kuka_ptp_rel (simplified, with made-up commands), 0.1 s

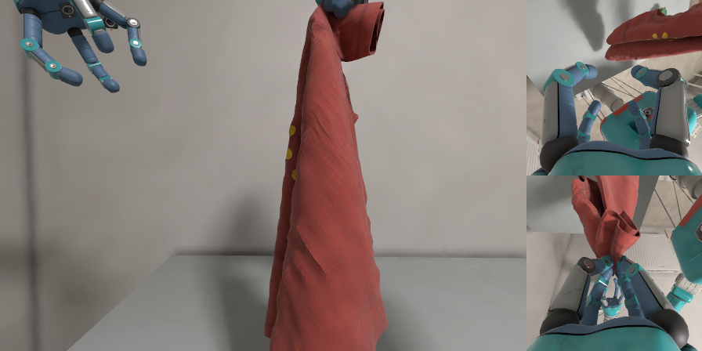R joints 116 45 -67 69 -51 96 101, 453 -66 512, -5 42 -91, -76 58 31, 3, tips 0 -9 124, 7 0 127, 0 7 126, -10 0 125. L joints 140 73 -123 96 -22 66 -28, 443 201 445, 6 -56 -82, 55 -67 49, 60, tips 0 37 123, 37 0 123, 0 -37 123, -37 0 123. Torso joints 463. Base. Head 3 2. Camera 168 4 326, 100 5 -4, 5 -100 0

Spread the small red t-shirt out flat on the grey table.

R: PTP_REL {A1 -0.07, A2 0.08, A3 0.01, A4 -0.02, A5 0.01, A6 0.02, A7 -0.10}
R: GRIP(0.0)
L: PTP_REL {A1 -0.03, A2 -0.16, A3 0.02, A4 -0.09, A5 0.04, A6 -0.02, A7 0.02}
L: GRIP(59.8)
